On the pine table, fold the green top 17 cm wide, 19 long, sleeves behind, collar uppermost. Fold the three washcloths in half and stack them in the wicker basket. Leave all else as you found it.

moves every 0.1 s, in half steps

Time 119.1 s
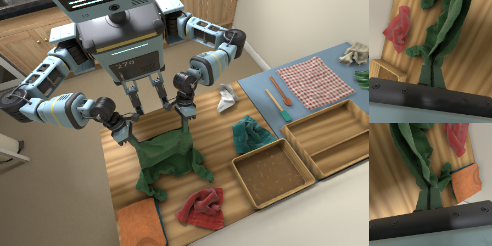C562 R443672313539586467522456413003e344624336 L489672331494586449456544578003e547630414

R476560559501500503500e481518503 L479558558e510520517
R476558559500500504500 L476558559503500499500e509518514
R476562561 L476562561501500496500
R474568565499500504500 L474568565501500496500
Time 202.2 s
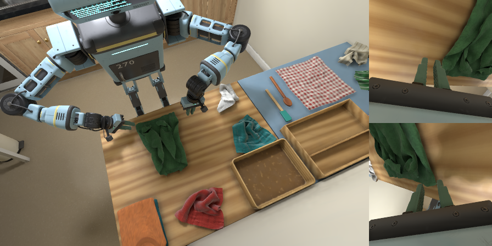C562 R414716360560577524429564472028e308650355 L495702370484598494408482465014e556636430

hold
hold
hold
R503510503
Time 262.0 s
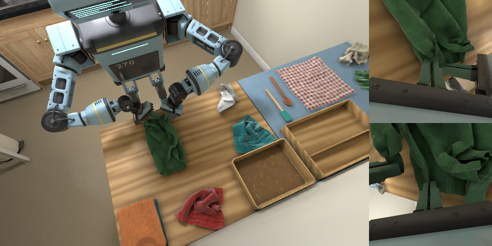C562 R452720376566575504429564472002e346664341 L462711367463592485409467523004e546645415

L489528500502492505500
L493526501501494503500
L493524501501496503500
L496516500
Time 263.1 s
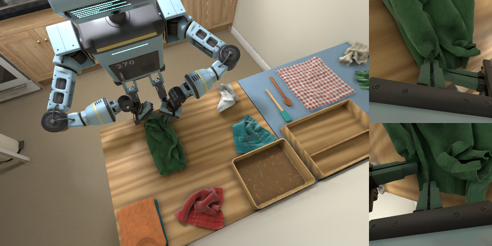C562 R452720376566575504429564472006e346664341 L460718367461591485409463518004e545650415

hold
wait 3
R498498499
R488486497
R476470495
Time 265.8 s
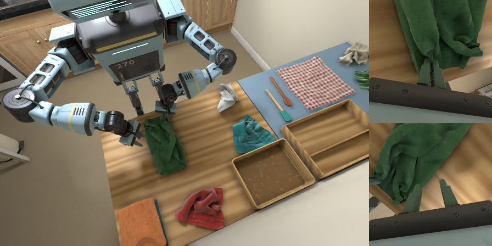C562 R437700329527596500478506403038e349623335 L455718372471595488404471500004e540651410

R518494432486468507500
R520494433486468507500
R518496432485470505500e536498497
R517496436485472505500
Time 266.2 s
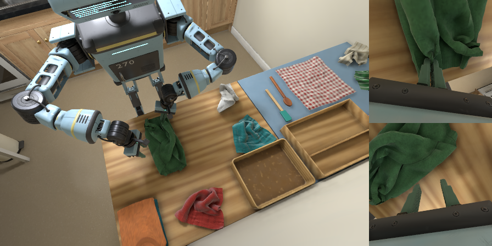C562 R441699314522597496501496400041e357623334 L455718372471595488404471500004e540651410

R513496458490480504500
R506498485495492502503
hold
hold
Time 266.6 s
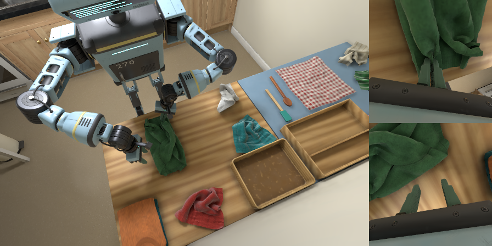C562 R443699309521598493510491401044e360623334 L455718372471595488404471500004e540651410

R498500499
hold
hold
hold
L500500500500498500518
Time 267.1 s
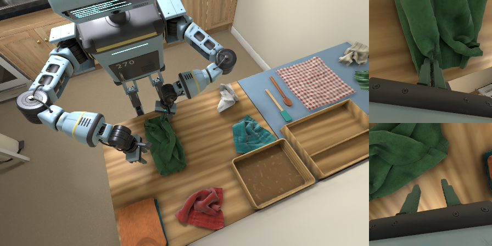C562 R443699309521598493509491401044e360623334 L455718372471595488404471500004e540651410

hold
hold
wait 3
L502496501
L504484501
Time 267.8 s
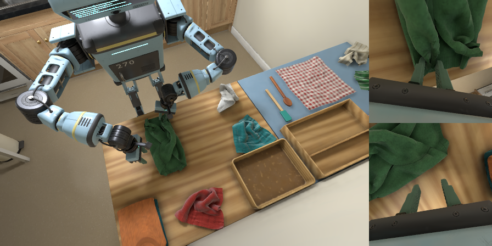C562 R443699309521598493509491401044e360623334 L455718372471595488404471499022e540651410

L506474502e508478501
L506472502
L512474496499506497504
L523474485496516494500
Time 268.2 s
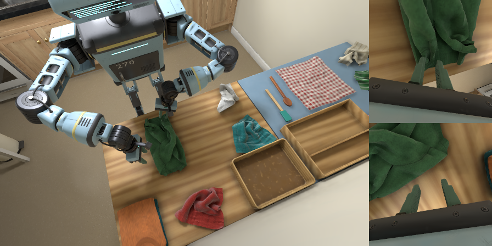C562 R443699309521598493509491401044e360623334 L457713373471595488404471500022e542647410

L533474477492524493500
L536476474491526490500
L537476472491526490504
L535476471491528490500
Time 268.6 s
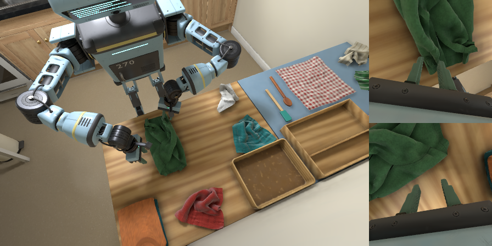C562 R443699309521598493509491401044e360623334 L465707367476596487404479520030e544641412

L534476473491528490500
L536476474491526490500
L533482466491526490504e504476501
L530494447492528493500e492484488
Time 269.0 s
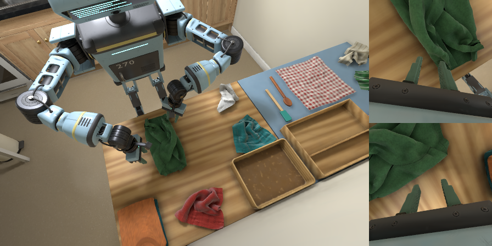C562 R443699309521598493509491401044e360623334 L472702360480597485409488540034e545636412

L526504435495530491500
L525510431493528491500
L524508430493528491504
L525508432495528491500
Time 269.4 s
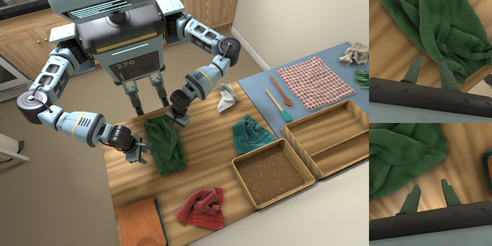C562 R443699309521598493509491401044e360623334 L477704346483597484420495559038e541636407

R505504493500496500500 L525508432494530493500
R513512479500490500500 L525508430492530493500e474502474
R521518470497486501500 L525508430493528491504e469500470
R524518467496484500500 L524508430493528491500e465504469
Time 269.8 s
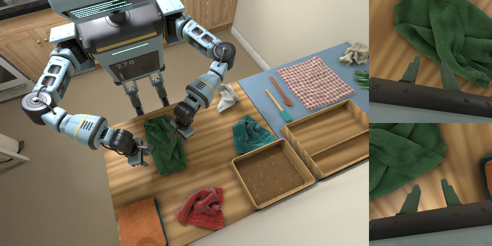C562 R445701305521598494515490402044e363626333 L483705331485598484434503575042e535637402

R521518468496482500500 L523508432493528491500e464510471
R522518466496482500500 L525506430493528491500e462510472
R522520466496484500500 L525508432493530491504e458512470
R522520466497484501500 L525508432492530493500e452512468
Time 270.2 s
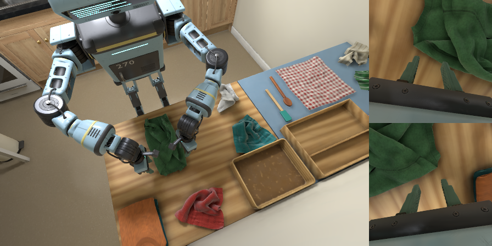C562 R450705298521598494528488405044e371631334 L488707316488598482452510587046e526639395

R519514473497486501500 L520506445494524493500
L509504471
L503502493
R498500499
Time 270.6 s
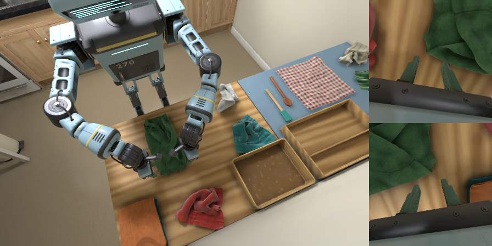C562 R452707295521598494534487407044e375633334 L490708309489598481462513592046e520641391

hold
hold
hold
R512516498503498503500 L491516490504502500497
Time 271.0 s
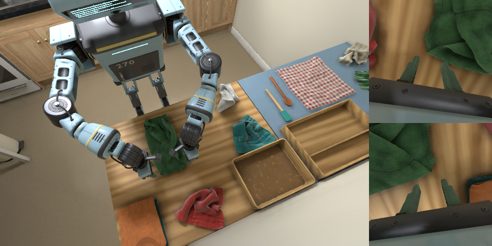C562 R452707295521598494534487407044e375633334 L491707309489598481462514591046e521641391

R523534496506498507497 L485532479511502500500
R527544496509498510500 L482542476513502501500
R524540494507498509500 L485538477511500500500
R517534500507498505500 L487534489507500499500
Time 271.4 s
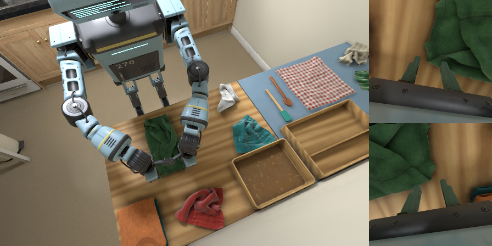C562 R457715294515599500536494407041e389641338 L487715304488599489463506593043e504646385

R506530500 L494530498504500500500
R500530500 L502528501
R500530500502500501491 L500528500502500501489
R499520504 L499520502
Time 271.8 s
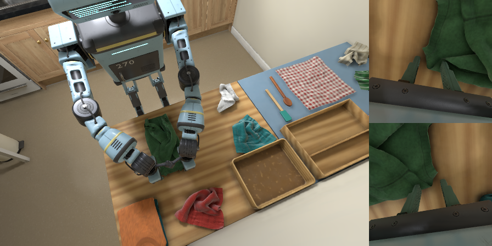C562 R458722294514599502537497407041e393646341 L487721303488599491463504593042e495650384

R497508507500500500481 L495508507500500500479
R494502509 L498508510
R496500509500500500490 L498506510498500499490
R496502509 L498506510
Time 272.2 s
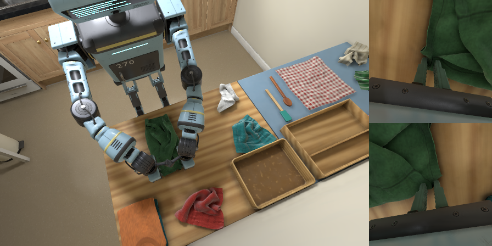C562 R457722296514599502537497407012e390646340 L486721305488599492463504593012e501650385

R496500509500500500494 L498506510500500500494
R496500509500500500494 L498506510500500500494
R497500507 L498506510
R499502504499500502495
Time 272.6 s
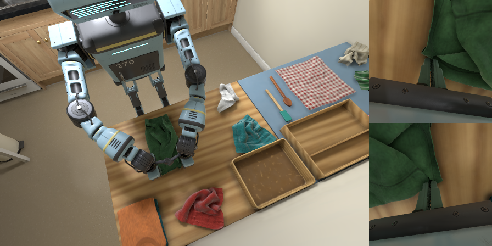C562 R456722298514599502537497407004e388645338 L485721307488599491463504593004e505650386

R499502502e501492498 L499506504
hold
hold
hold
hold
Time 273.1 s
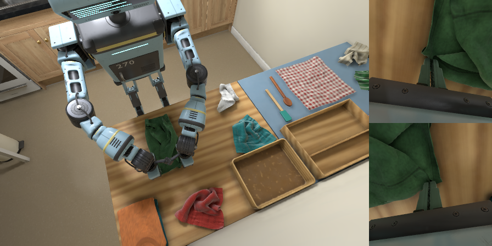C562 R456722298514599502537496407002e388644338 L485721307488599491463504593004e506650386

R503498493500500500518
R507492488500500500532
R511484487
R512478492500500500518
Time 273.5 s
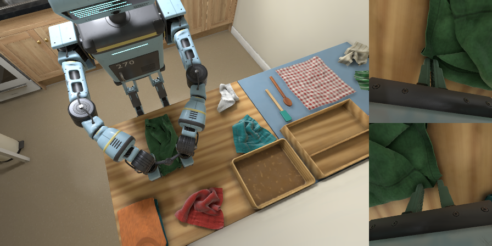C562 R458721296514599502537497407034e390644339 L485721307488599491463504593004e506650386

R510478496
R510484497500502500506
R510488497
R507490499
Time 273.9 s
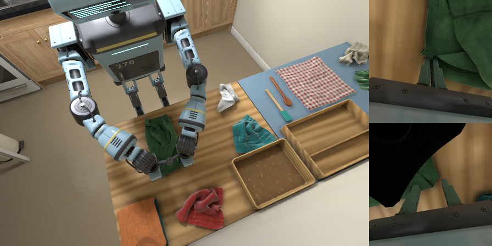C562 R460717296514599502536497407046e392643340 L485721307488599491463504593004e506650386

R503492499
R501498498
hold
R502502501
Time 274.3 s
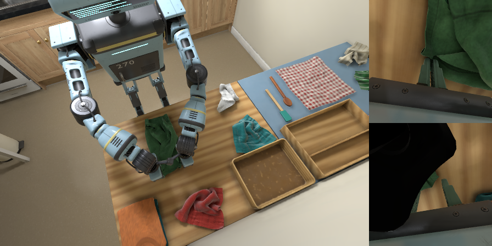C562 R460716295514599502536497407046e393642340 L485721307488599491463504593004e506650386

R500502500500500500510
R496514499502498501500
R490526498504498501500
R494532500
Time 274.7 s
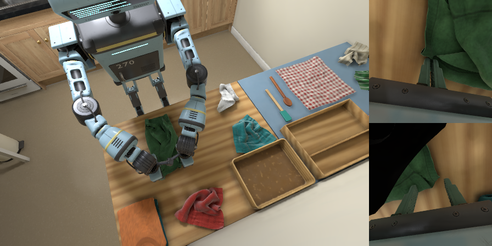C562 R459718295513599503537498407056e394644340 L485721307488599491463504593004e506650386

R498528499
R500518500
R500506500500500500488
R499502502
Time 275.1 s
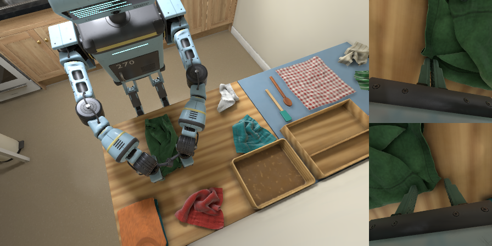C562 R459722295513599504537498407052e395647341 L485721307488599491463504593004e506650386

R499502504500500500481
R498500506
R498500506500500500490
R496502505
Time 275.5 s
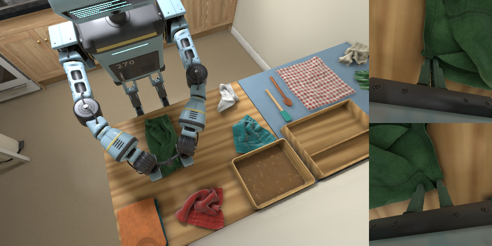C562 R458722297513599504537499407023e393646340 L485721307488599491463504593004e506650386

R496502505500500500490
R498500506500500500490
R500500504500500500493
R499500504500500500493
